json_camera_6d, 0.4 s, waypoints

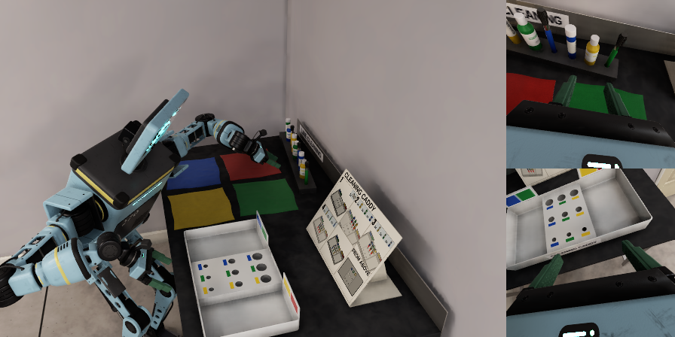R -272 335 1490, 74 50 44, 14 53 -84, 110. L 103 -29 2112, 79 43 45, 17 54 -83, 52. Base. Camera 1216, -2 -85 -53
{"right": {"position": [-0.272, 0.335, 1.490], "rotation": [0.653, -0.684, -0.326, 0.140, 0.532, -0.835], "gripper": 0.110}, "left": {"position": [0.103, -0.029, 2.112], "rotation": [0.594, -0.726, -0.347, 0.174, 0.538, -0.825], "gripper": 0.052}, "base": [0.000, 0.000, 0.000]}

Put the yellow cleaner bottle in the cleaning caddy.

{"right": {"position": [-0.272, 0.336, 1.484], "rotation": [0.611, -0.726, -0.316, 0.172, 0.512, -0.842], "gripper": 0.110}, "left": {"position": [0.111, -0.037, 2.129], "rotation": [0.544, -0.768, -0.337, 0.216, 0.517, -0.828], "gripper": 0.049}, "base": [0.000, 0.000, 0.000]}
